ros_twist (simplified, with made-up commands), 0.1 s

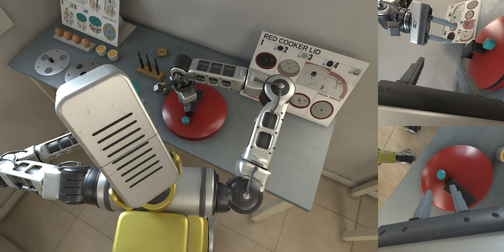R 402 -39 198, 0 0 -100, 85 53 0, 37. L 380 107 202, 50 -86 10, 4 -9 -100, 68. Base. Camera -82 -108 957, 46 5 -89, 6 -100 -3

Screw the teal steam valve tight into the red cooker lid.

finished: true
